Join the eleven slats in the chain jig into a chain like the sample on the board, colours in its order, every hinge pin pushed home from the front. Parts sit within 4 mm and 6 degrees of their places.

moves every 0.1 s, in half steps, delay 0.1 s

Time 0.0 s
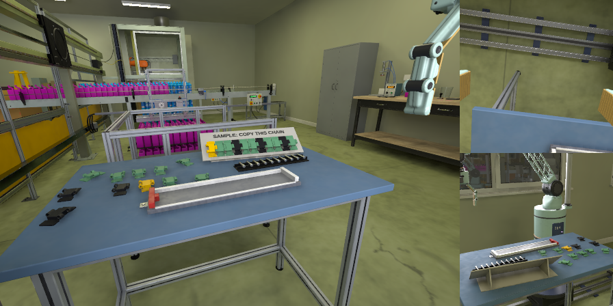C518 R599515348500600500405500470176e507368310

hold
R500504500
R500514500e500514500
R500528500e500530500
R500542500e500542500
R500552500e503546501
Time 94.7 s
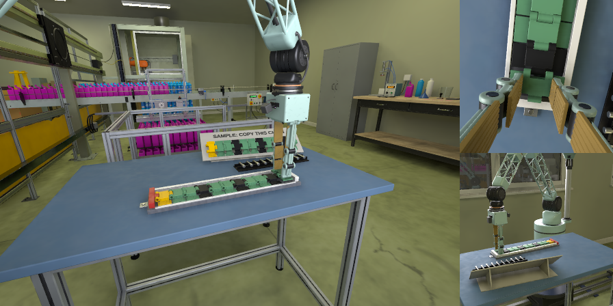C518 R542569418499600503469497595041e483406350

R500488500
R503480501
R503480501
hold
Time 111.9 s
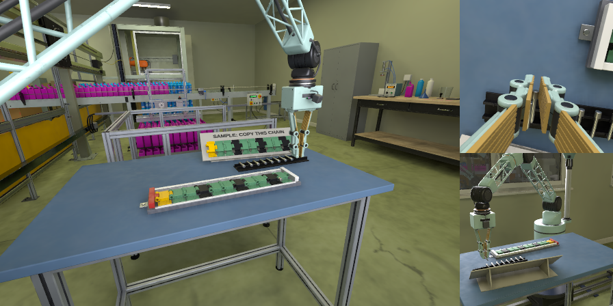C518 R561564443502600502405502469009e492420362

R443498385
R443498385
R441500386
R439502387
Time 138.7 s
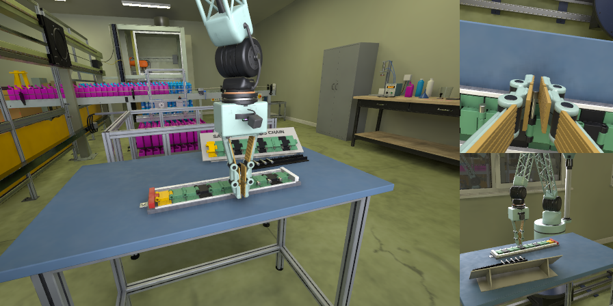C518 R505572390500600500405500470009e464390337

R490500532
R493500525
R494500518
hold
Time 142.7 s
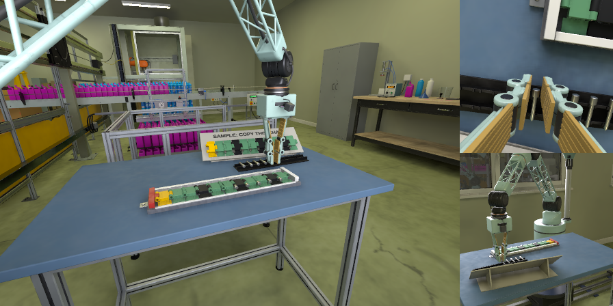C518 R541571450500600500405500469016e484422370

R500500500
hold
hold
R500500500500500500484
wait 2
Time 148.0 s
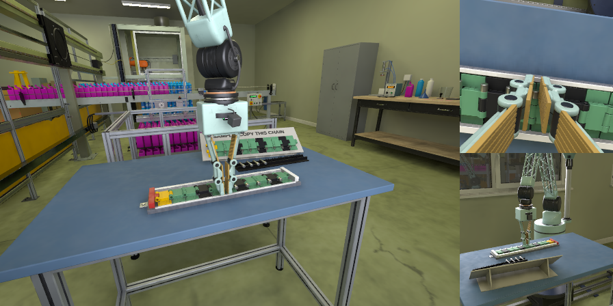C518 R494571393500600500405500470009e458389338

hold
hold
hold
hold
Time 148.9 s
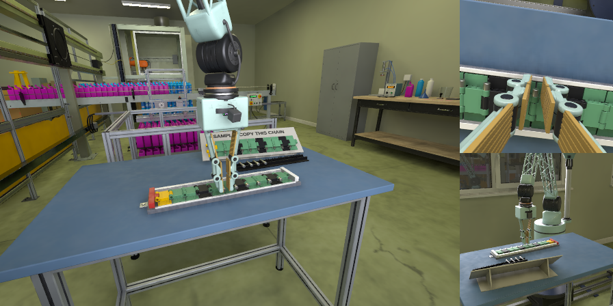C518 R494567392500600500405500470017e457387336

R530478546
R550494572
R568502595
R579502606
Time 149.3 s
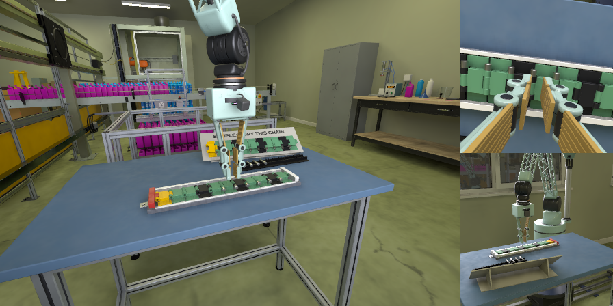C518 R504563406500600499405500470017e460391341

R582502613
R583504615
R582504613504498498500
R581506611
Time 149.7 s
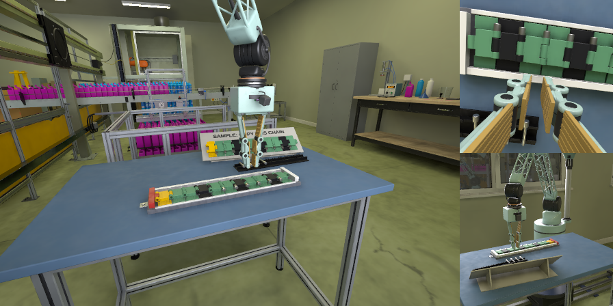C518 R518563426499600498405498470017e468400352

R574514604
R562518587
R542518558
R521512530
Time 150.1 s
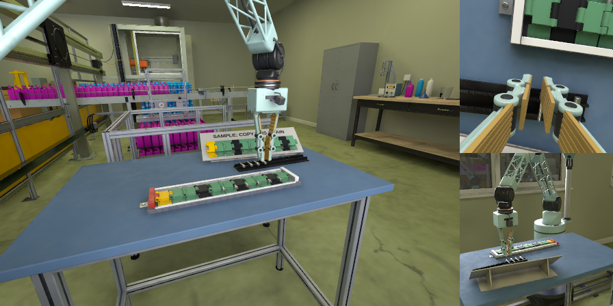C518 R533566445498600498405498469017e478414365

R508506514
hold
hold
hold
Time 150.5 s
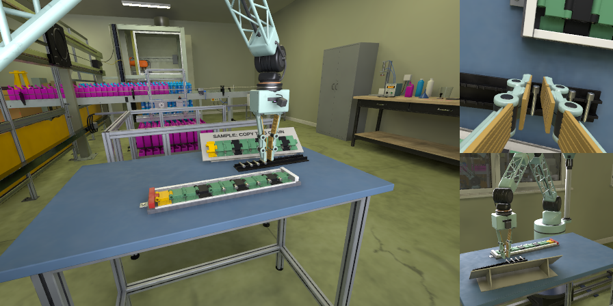C518 R534567448499600499405499469017e479417367

R500512500
R500522500
R500528500
R500522500
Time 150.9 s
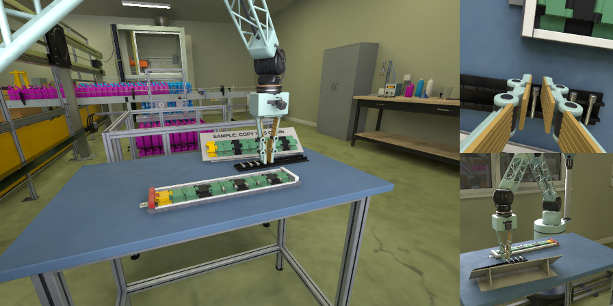C518 R534570448500600500405500469017e479417368

R500514500
R500506500
hold
hold
R500500500500500500484
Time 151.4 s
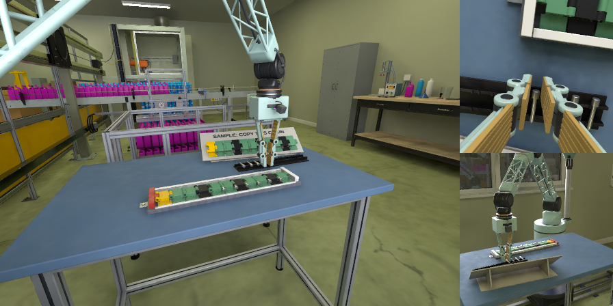C518 R534572448500600500405500469017e480419369

hold
hold
hold
hold
hold
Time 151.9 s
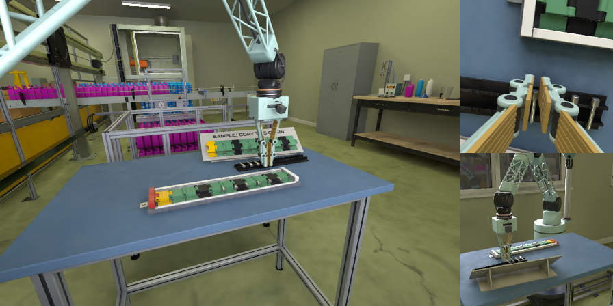C518 R534572448500600500405500469009e480419369

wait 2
R500484500
R499468498
R495458493
R489462483
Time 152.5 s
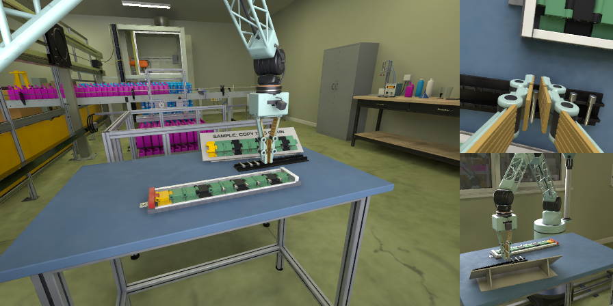C518 R534568448500600500405500469009e479417368

R473476455
R454488426
R437500401
R429498387
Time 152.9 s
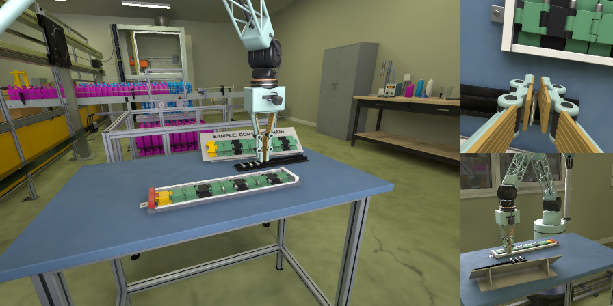C518 R525564434501600502405501469009e473405357

R426498379
R426498379
R425500382
R424500380
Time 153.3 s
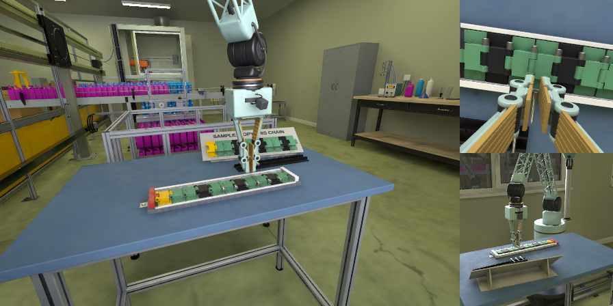C518 R512564412501600503405502469009e465395346

R424504380
R427510383
R434520395
R445528410
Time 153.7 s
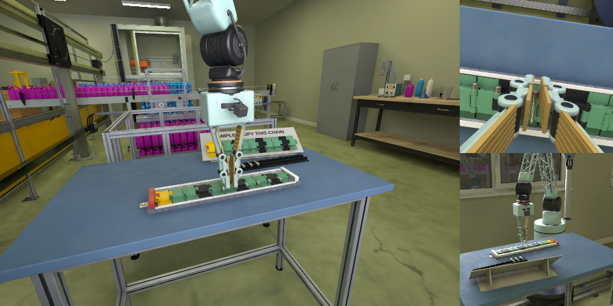C518 R495566386501600502405502469009e455384330

R464526439
R482516468
R494506490
hold
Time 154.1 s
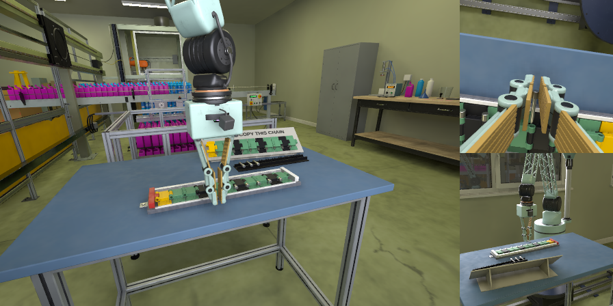C518 R490570377500600501405501469009e454383328

hold
hold
R499506503
R496510506500502500500
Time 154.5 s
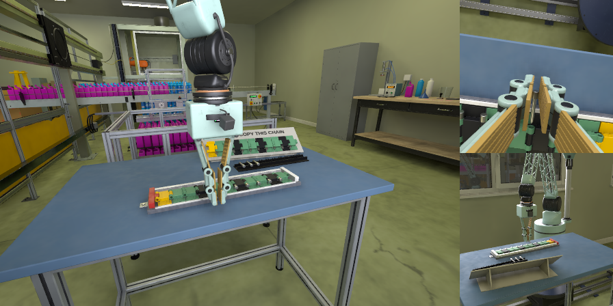C518 R490570377500600500405500469009e455384329

R496510510
R495504513
R494502518
R492500523502500499500
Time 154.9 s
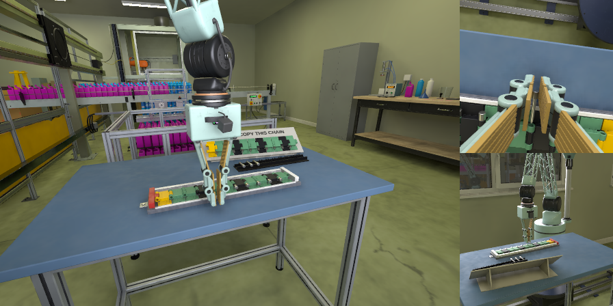C518 R489572379500600500405500470009e455385331

R490500528
R488498533
R489500535
R490500532
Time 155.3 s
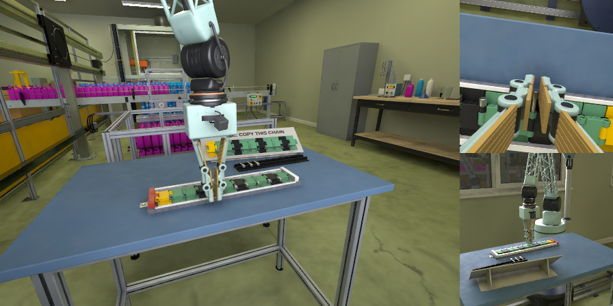C518 R487571385501600500405500470009e454385334

R493500525
R494500518
hold
hold
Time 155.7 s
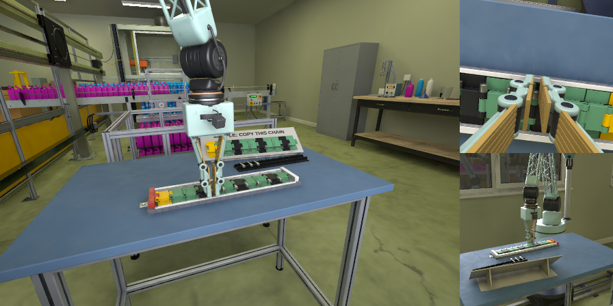C518 R485571390500600500405500470009e453386337

R501500502503500501514
R500500500500500500507
hold
hold
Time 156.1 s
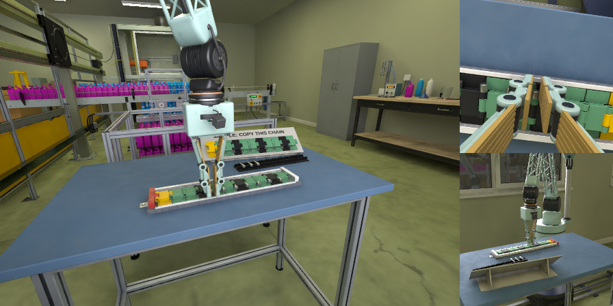C518 R485571390500600500405500470016e453386337

hold
hold
hold
R501486497
R503470497
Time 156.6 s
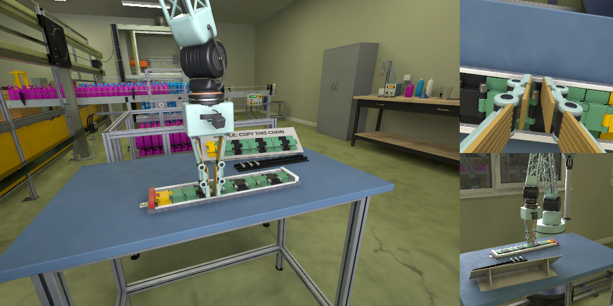C518 R485571390500600500405500470017e452386336

R506458504
R513462521
R531478548
R552494572
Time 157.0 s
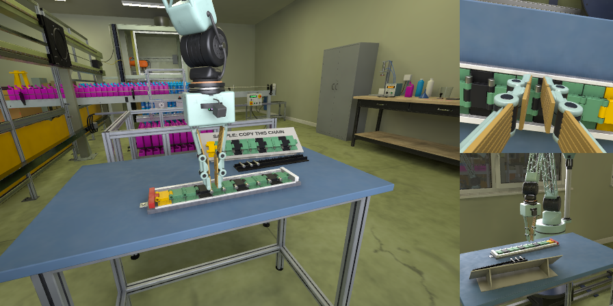C518 R486564391501600500405501470017e450384332

R573502595
R582502607
R587502615502500499500
R585504616
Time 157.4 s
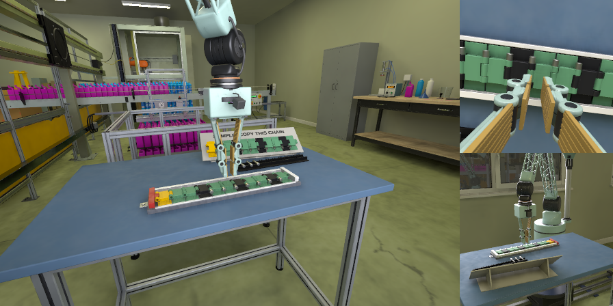C518 R500563409499600499405499470017e458391343

R587504613
R584506612
R578512604505498496500
R565518588
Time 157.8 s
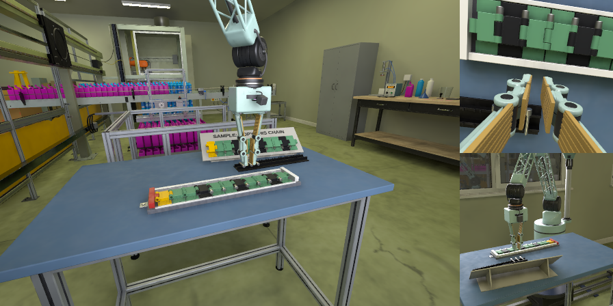C518 R519564435498600498405498470017e471407361

R544518558
R524512531
R507506512
hold
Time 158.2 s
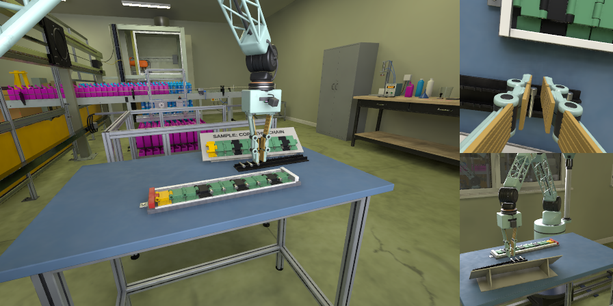C518 R527566445499600498405498469017e475413366

R500502500
hold
hold
hold
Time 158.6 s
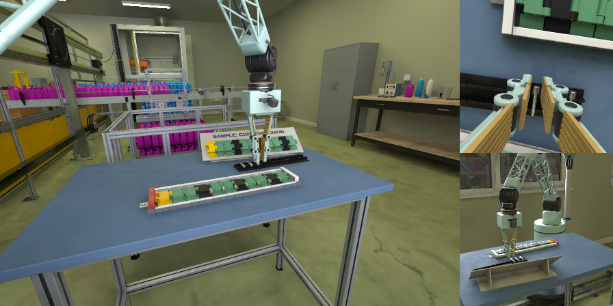C518 R527567445500600500405500469016e475413366

R498510501
R498522501
R498528501
R500524500
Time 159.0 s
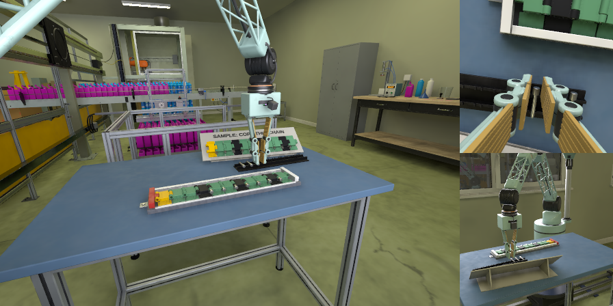C518 R527570446500600500405500469016e475414366

R500514500
hold
R499500498
hold
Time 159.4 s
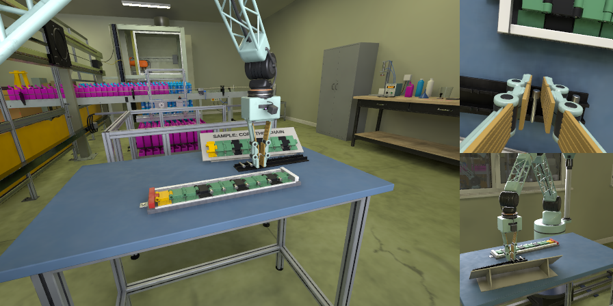C518 R527572445500600500405500469016e476415367

hold
hold
R500500500500500500484
hold
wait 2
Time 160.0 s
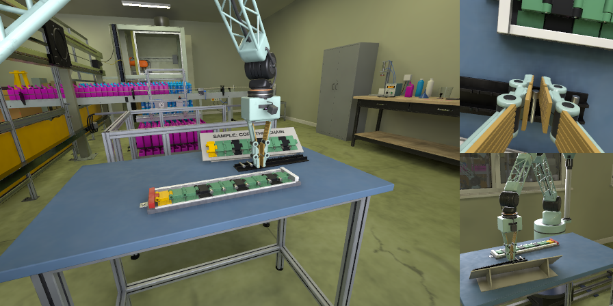C518 R527572445500600500405500469010e476415367

hold
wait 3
R500484500
R500468500
R495458493
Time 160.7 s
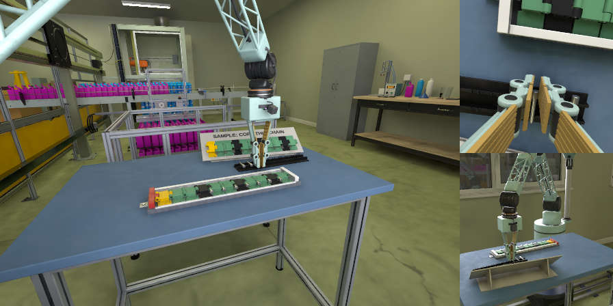C518 R527572445500600500405500469009e476415367

R489464485
R475476461
R460488436
R446500417
